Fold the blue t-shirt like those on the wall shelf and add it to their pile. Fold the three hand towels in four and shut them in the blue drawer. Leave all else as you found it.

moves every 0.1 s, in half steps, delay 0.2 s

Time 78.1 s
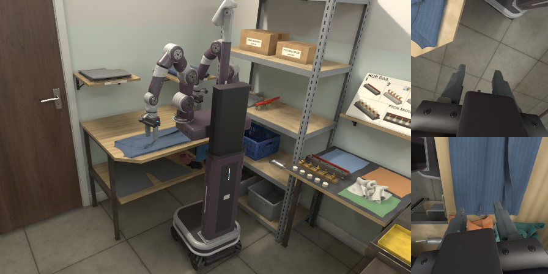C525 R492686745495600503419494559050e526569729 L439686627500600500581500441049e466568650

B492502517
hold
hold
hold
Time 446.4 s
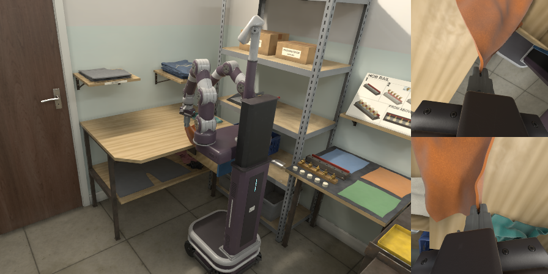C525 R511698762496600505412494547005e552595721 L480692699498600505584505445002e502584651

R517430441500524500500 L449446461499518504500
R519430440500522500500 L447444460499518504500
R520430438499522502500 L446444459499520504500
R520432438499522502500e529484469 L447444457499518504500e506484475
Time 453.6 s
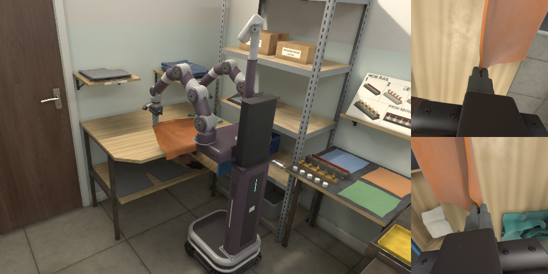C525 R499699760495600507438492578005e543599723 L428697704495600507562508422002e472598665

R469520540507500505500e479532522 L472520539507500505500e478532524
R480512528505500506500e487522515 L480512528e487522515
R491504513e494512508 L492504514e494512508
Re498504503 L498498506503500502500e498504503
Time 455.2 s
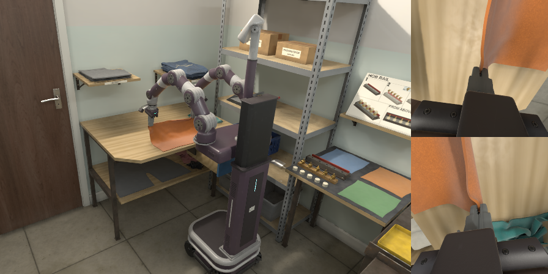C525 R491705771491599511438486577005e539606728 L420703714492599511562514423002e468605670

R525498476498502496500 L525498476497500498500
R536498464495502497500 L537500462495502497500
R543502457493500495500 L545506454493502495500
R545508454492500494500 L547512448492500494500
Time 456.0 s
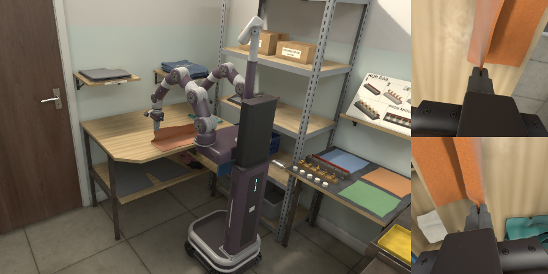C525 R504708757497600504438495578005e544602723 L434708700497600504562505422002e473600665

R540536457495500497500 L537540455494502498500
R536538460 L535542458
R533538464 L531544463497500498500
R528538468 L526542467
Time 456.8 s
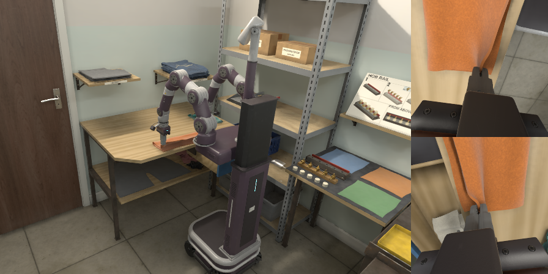C525 R517724742500600501438499578005e543605722 L446725685500600500562500422002e471605665

R509514491 L507514490
R505506496 L505506493
hold
hold
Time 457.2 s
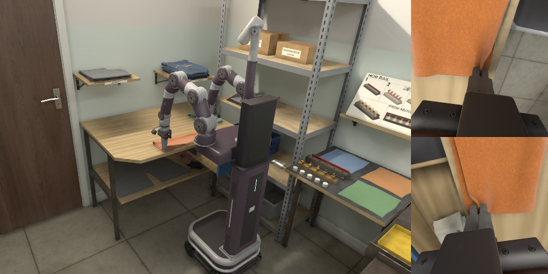C525 R518728740500600501438499578005e541607722 L448729683500600500562500422002e470607665

hold
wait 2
R504500498498500499504 L504498498500500500510
R506500495498500499512 L505500496500500500514
R507500493 L506500495
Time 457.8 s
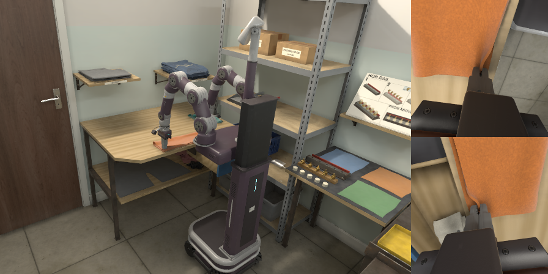C525 R518728740500600500438499578007e541607723 L448729683500600500562500422002e470607665

R507498493501500498508 L506498492500500500508
R507498493 L507498493
R506498492500500500506 L507496493500500500506
R506488495 L506488495
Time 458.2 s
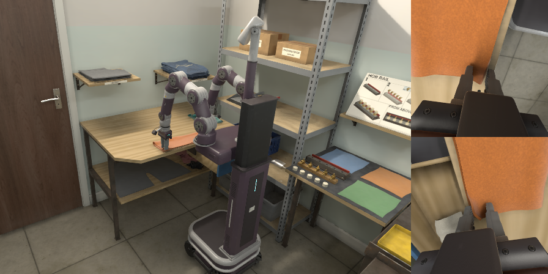C525 R519728739501600500438500578025e541607722 L449729682500600500562500422024e470606665

R507474497500500500503 L503474495500500500503
R506460499 L501460496
R504458498 L501456496
R503470500 L502470497
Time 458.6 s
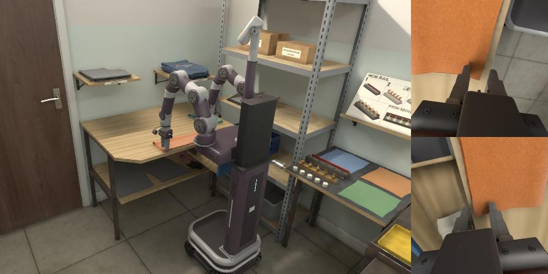C525 R520725738501600500438500578034e544603720 L449725681500600500562500422033e473603663

hold
L500498500
hold
R503498500
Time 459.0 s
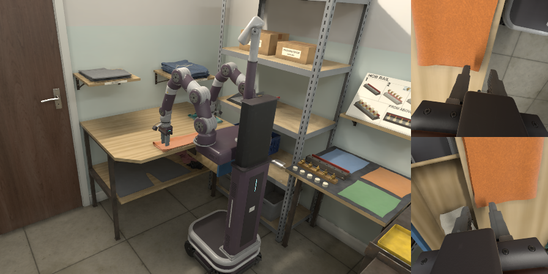C525 R521720738501600500438500578034e546601719 L449721681500600500562500422033e474600661

R509494504500502500500 L502498501500492500500
R516492512 L499496504500482500500
R525490520499504502500 L499496509500472500500
R531488525 L497496510500464500503
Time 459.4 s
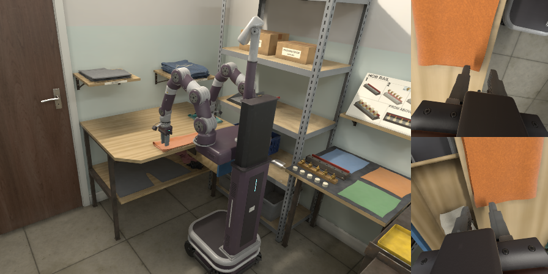C525 R521719739501600500439501579034e547600719 L449720681500600500565500424033e474600661

R533486529500504500500 L497494510500462500500
R533486529501504498500 L497494510500462500500
R533486529500504500500 L497494510500462500500
R533486529500504500500 L496496509500460500500
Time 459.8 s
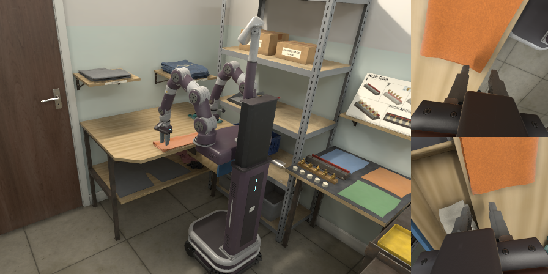C525 R528717746500600499441501581034e552598722 L448720684500600500584500446036e474601662

R533486529500504500500 L496496509500460500500
R533488529503504500500 L499496509500462500500
R533488529503506500500 L499496509502462501500
R533488529 L497498510502462501500
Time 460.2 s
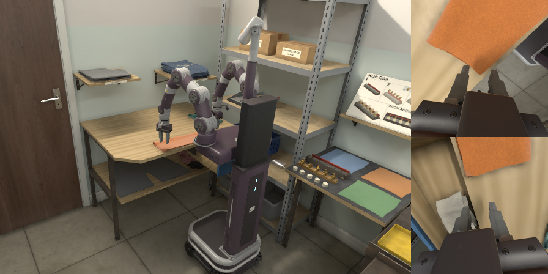C525 R534714751500600499443501582034e557597724 L447719686500600499595499469036e474601663

R531488532500504500500 L497500510500462500500
R532490535500504500500 L497502510500462500500
R533492536500504500500 L497506510500462500500
R532492535501504498500 L499506509500462500500
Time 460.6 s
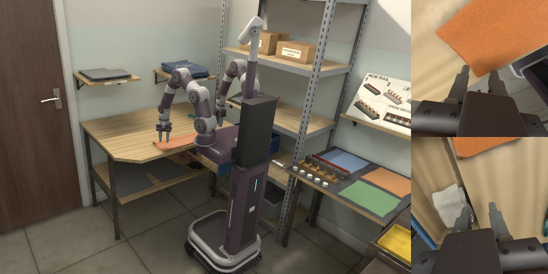C525 R541712758499600499446500584034e562596727 L446719688500600500600500497036e474602664

R532492535501506498500 L497506508500462500500
R530492537 L497506508502462501500
R532494535500504500500 L499508509502462501500
R532494538500504500500 L499508509500460500500
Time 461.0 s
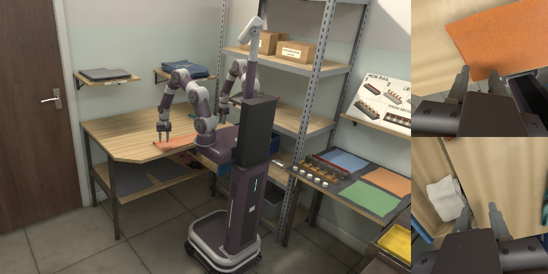C525 R547711766500600500449500586034e566596730 L446721690500600499597500525036e473604666

R532492538501504498500 L499506509500462500500
R530492534501504498500 L499506509502464501500
R524494525501504498500 L498504506502470501500
R517496517 L499502504500478500500
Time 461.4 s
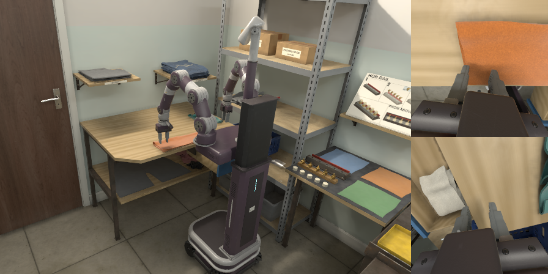C525 R554709774500600499451501587034e569597734 L445723692500600499586500551036e472605668

R510496510
L501500498
hold
hold
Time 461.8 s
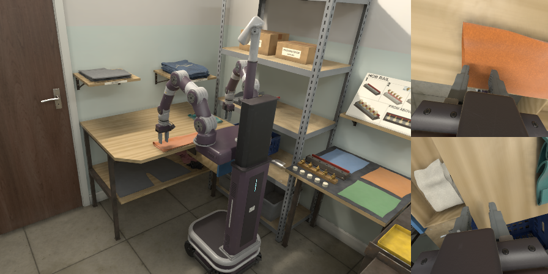C525 R557709777500600499452501588034e570598735 L445723693500600499579501562036e472606669

hold
hold
L500518500503498500503
L501538498
L500542497
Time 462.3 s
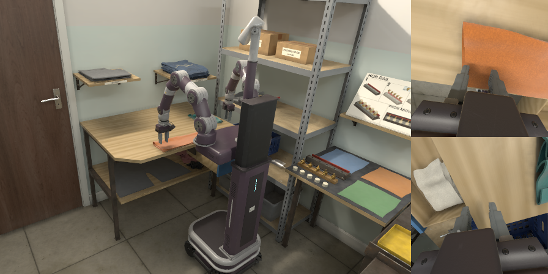C525 R557709777500600500452501588034e570598735 L445724693500600500579501562036e471607669

L500532500500500500495
L503518500
L504508501500500500492
L506506502
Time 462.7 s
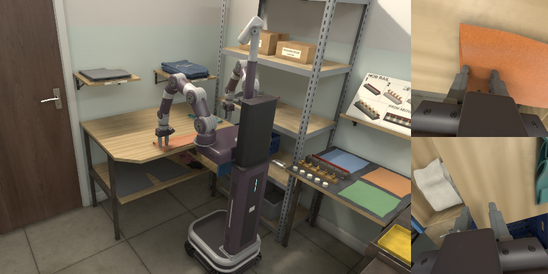C525 R557709777500600500452501588034e570598735 L445732693500600500578500562035e469612671

L506506502500500500494
L508506503
L508506503501500498494
L508506503
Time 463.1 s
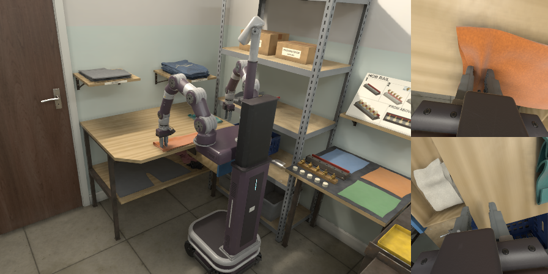C525 R557709777500600500452501588034e570598735 L445732694500600500578500562022e469612672

L506506502500500500494
L509506501
L507506500500500500496
L507506500
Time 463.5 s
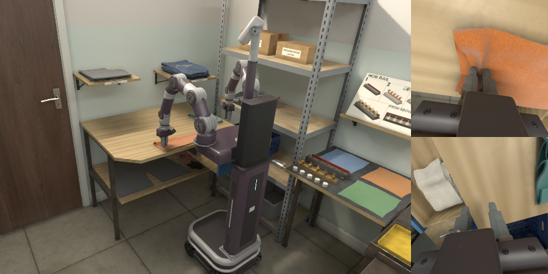C525 R557709777500600500452501588034e570598735 L446732695500600500578500562011e470612672

L507504500
hold
L506504499
L506502499
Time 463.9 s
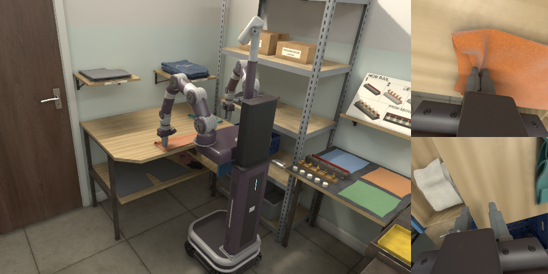C525 R557709777500600500452501588034e570598735 L447731695500600500578500562006e470612673

hold
hold
hold
hold
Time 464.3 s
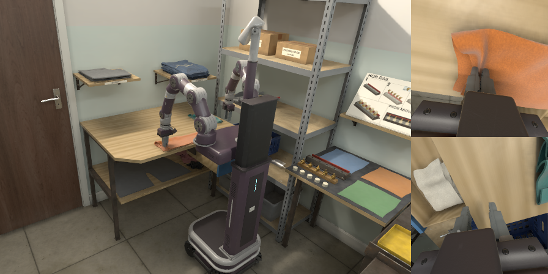C525 R557709777500600500452501588034e570598735 L447731695500600500578500562006e470611673

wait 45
L503502500
hold
hold
L504492498
L506482499
L506470502
L508458503
L511452505
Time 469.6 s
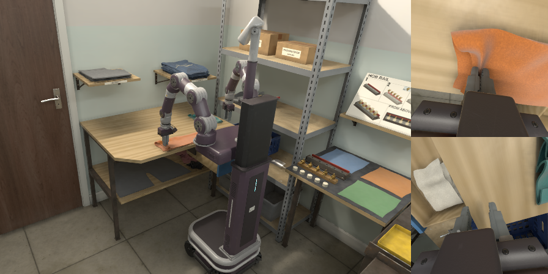C525 R557709777500600500452501588034e570598735 L448728696500600500578500562006e472609672

L516450509
L518448513
L521446515
L519456511
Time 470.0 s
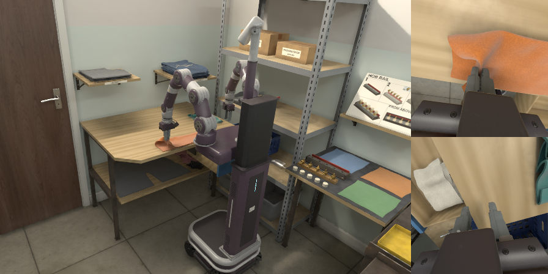C525 R557709777500600500452501588034e570598735 L451718698500600500578500562006e478602669

L514468508
L508484503501500498500
hold
hold
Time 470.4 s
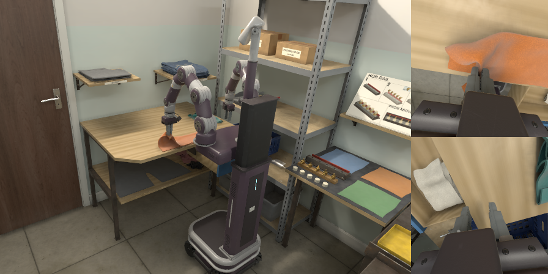C525 R557709777500600500452501588034e570598735 L454711700500600500578500562006e482598667

hold
L488522489
L477546481
L474558479
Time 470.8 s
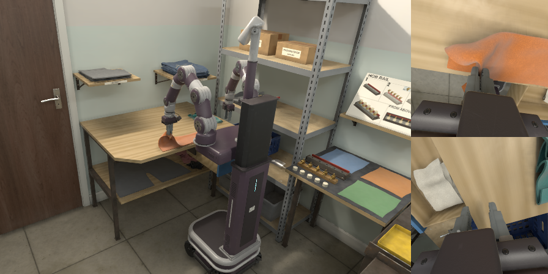C525 R557709777500600500452501588034e570598735 L453713700500600500578500562006e480599667

L475556480499502502500
L483550483
L488544489500500500497
L493536493
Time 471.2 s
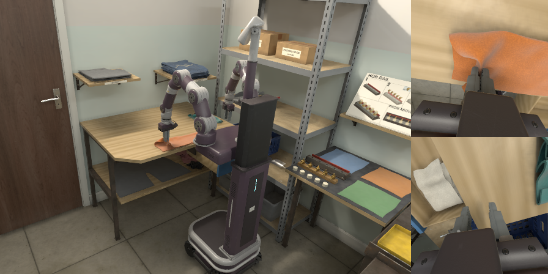C525 R557709777500600500452501588034e570598735 L448724696500600500579500562006e473607670

L495528494500500500510
L493514493500500503500
L493504493500500503510
L493498493
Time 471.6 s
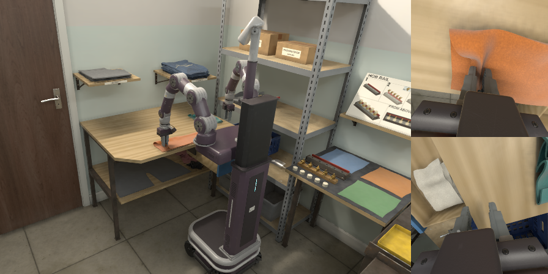C525 R557709777500600500452501588034e570598735 L447731695501600500578500562014e470611672

L491500491500500500511
L491500491
L491498491500500500508
L491494491502500497500
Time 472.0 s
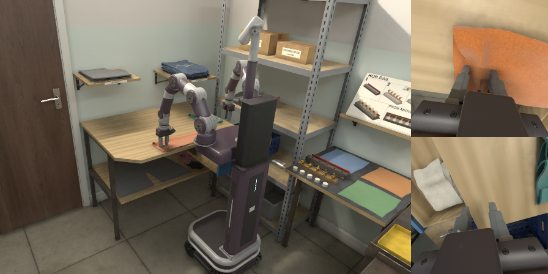C525 R557709777500600500452501588034e570598735 L445731693500600500578500562035e469611671

L490488490505500493503
L487476488507500490500
L487468488511500488500
L491478491509500491500
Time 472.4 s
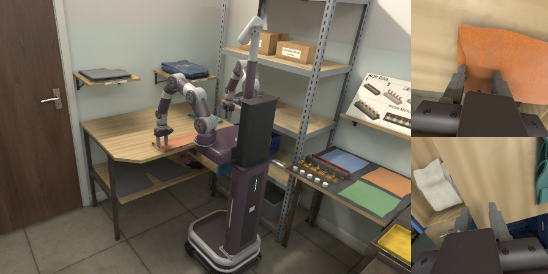C525 R557709777500600500452501588034e570598735 L443728691504600503578495562046e467610668

L498492496
hold
hold
L495512494501500498503
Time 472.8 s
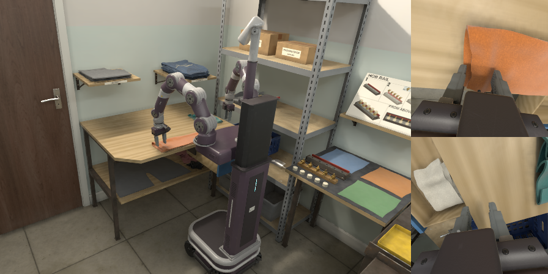C525 R557709777500600500452501588034e570598735 L441726690508599506578490562046e466609665

L491524489503500495500
L493528490
L496524495501500498496
L501518498501500498500
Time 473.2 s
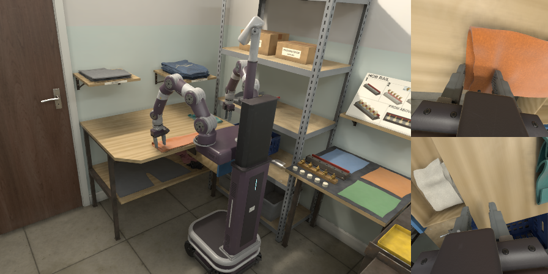C525 R557709777500600500452501588034e570598735 L440730689511599508578487562049e463612665

L504514501503500500491
L506508502504500498500
L508506503503500495490
L511506505505500493490
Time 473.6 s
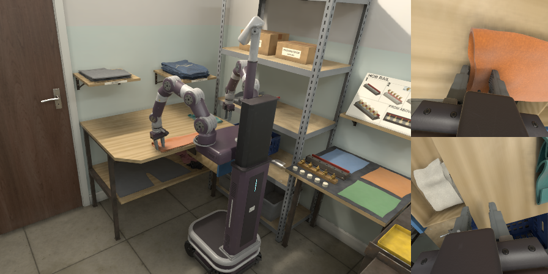C525 R557709777500600500452500588034e570598735 L440732689511599509578485561039e462614665

L510506507505500493497
L510506507505500493500
L511506508506500492490
L511506505506500492500
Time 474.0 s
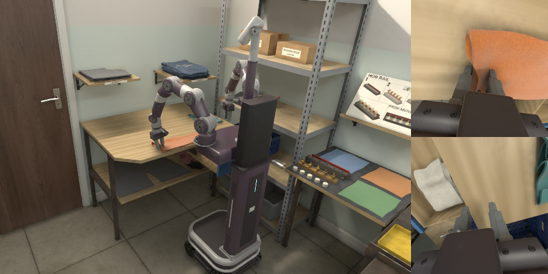C525 R557709777500600500452500588034e570598735 L441732690515598512577481561026e461615665

L509504504507500493496
L509504504507500493500
L509504504505500493495
L509504504503500495500
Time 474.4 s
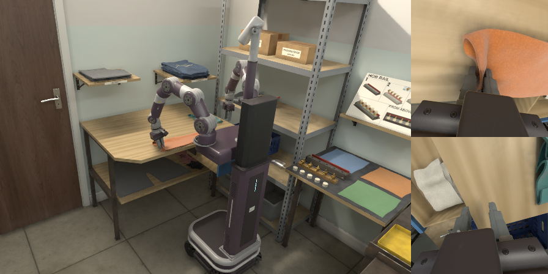C525 R557709777500600500452501588034e570598735 L442732691520597516576474560015e460615664

L508504503502500497495
L506502502502500497500
L507502500
hold
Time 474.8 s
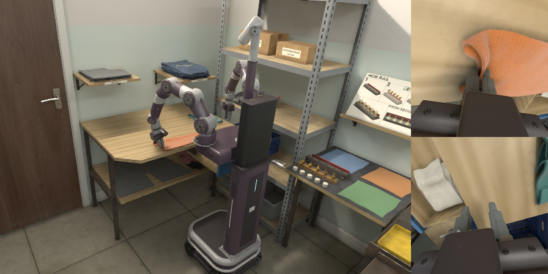C525 R557709777500600500452501588034e570598735 L443732692523596518575471560008e459616663

L504500501
hold
hold
L503500500
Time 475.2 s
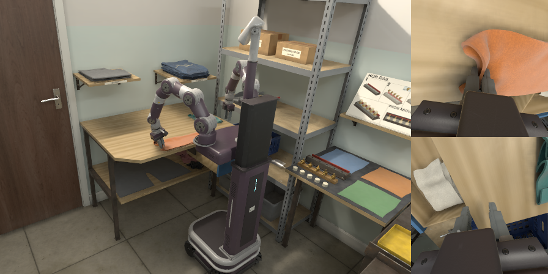C525 R557709777500600500452501588034e570598735 L444732692523596518575471559008e459616663

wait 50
L506492499499500502500
L507482500498500503500
L508470503498500503500
L508462506497500505500
L513458507495500507500
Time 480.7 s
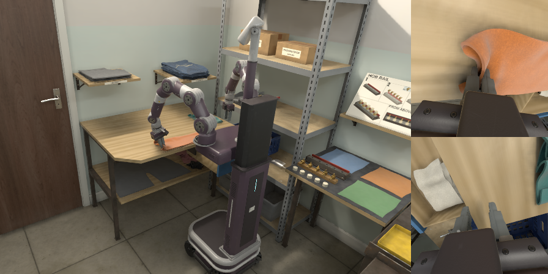C525 R557709777500600500452501588034e570598735 L444730692522596517575473560008e462613663

L514456508495500507500
L517454510495500507500
L520452514495500507500
L523450516494500505500
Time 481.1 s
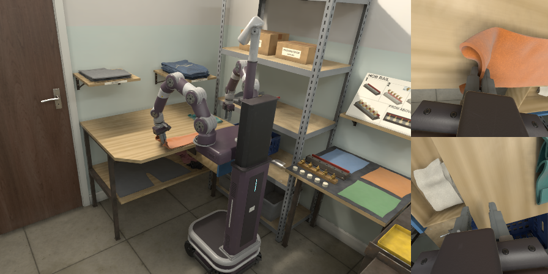C525 R557709777500600500452501588034e570598735 L446721694517598514576478561008e469605663

L524452515494500505500
L519460511495500507500
L514472508497500505500
hold
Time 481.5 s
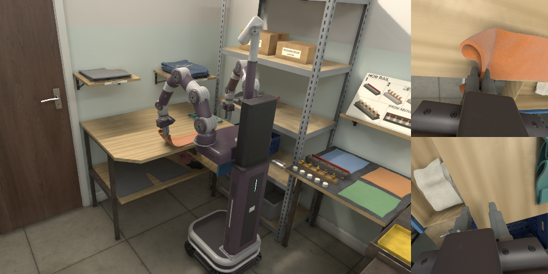C525 R557709777500600500452501588034e570598735 L451711698512599510577484562007e477599663

L503496500
hold
hold
L501498498
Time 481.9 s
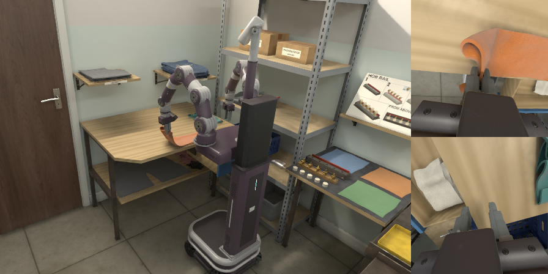C525 R557709777500600500452501588034e570598735 L452709699511599509577486562007e478598663

hold
L507494505499502502500
L516484512497502505500
L530474519493500510500
L543464529491500513500
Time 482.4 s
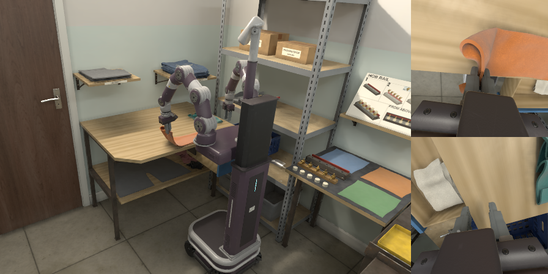C525 R557709777500600500452501588034e570598735 L453707700510599507578488561007e480597663

L549462535491500513500
L552466537489500512500
L554474538490500510500
L555482540493500510500
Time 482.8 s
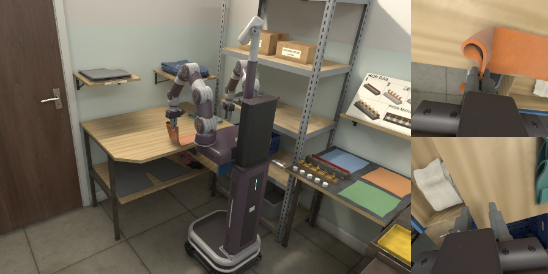C525 R557709777500600500452501588034e570598735 L463700707500600500579500562007e490593666

L557490541493500510500
L557498541493500510500
L557506541494500508500
L557516541493500507500
